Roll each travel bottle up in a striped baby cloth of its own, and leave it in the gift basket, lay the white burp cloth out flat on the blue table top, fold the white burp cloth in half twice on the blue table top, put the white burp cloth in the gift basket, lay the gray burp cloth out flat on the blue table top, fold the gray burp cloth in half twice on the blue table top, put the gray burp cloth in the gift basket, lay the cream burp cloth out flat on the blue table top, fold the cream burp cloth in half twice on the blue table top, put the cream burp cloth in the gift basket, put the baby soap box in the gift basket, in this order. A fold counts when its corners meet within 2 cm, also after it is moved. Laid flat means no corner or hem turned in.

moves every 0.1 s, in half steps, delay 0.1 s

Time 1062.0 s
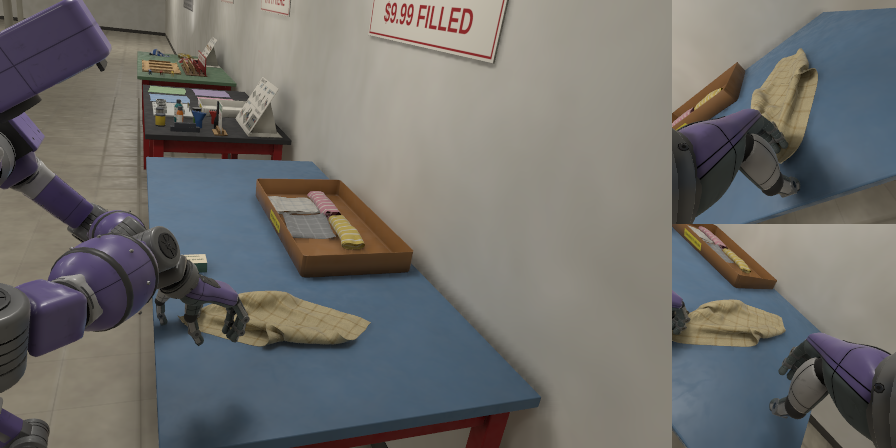C521 R467634450506600504580493560038t515520624i521573625m504574625r488574622e426581360 L435663504499600499412499452048t515484625i521421626m504421625r488422622e368635550

L467506509500506500500
L466506511500506500500i500501500m500501500
L467508509504506495500i501500501
L470510506507502486500
L474512501511500476500
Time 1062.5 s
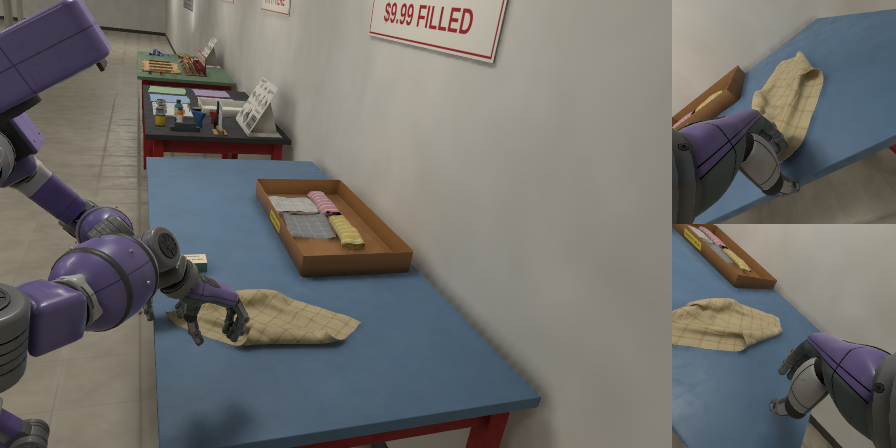C521 R467634450506600504580493560038t515520624i521573625m504574625r488574622e426581360 L427663506503600502410504457048t515484625i521422625m504421625r488422622e360635555

L475514499514500473500
L477512500515500471500
L478514501515500471500m499502500
L480514501513500471500
L480514501513500471500m500503500
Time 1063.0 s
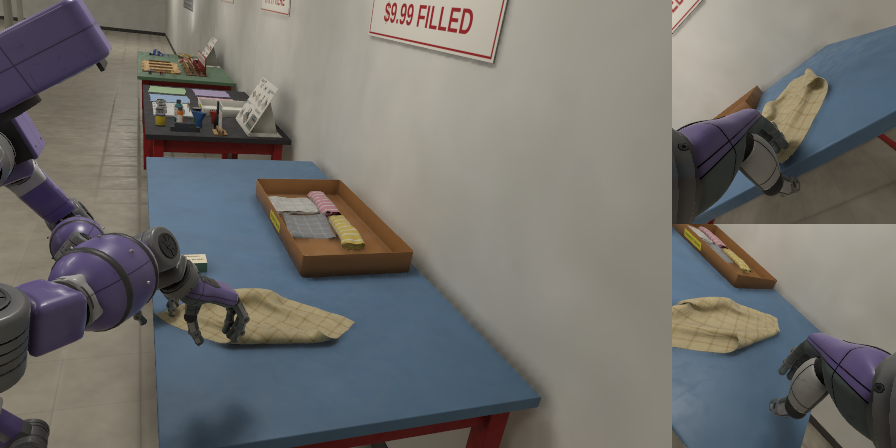C521 R467634450506600504580493560038t515520624i521573625m504574625r488574622e426581360 L422666507529595514414532460048t515484625i521422626m504421625r488422622e349638556

L482514502513500471500
L484516503515502469500
L486516503515502469500
L487516502513500469500m500503500
L489514502513500471500i499500500
